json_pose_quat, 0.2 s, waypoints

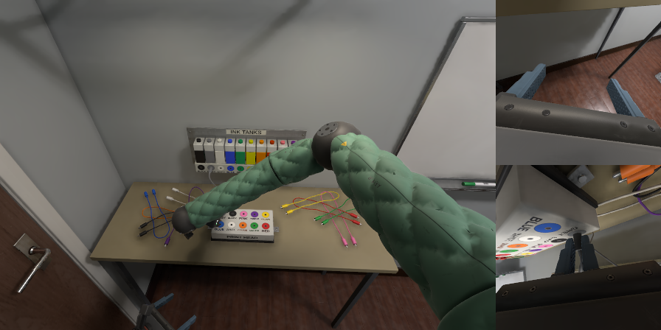R 730 144 923, 67 -38 -63, 50 87 1, 12. L 415 239 811, 71 -49 -50, -57 -82 0, 100. Base. Camera 141 9 1674, 76 3 -65, 4 -100 0
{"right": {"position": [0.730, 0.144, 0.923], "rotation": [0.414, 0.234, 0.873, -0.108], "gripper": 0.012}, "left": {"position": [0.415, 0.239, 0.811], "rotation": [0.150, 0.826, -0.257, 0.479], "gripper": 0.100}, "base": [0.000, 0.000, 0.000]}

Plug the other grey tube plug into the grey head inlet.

{"right": {"position": [0.729, 0.143, 0.910], "rotation": [0.397, 0.236, 0.881, -0.106], "gripper": 0.000}, "left": {"position": [0.415, 0.239, 0.812]}}
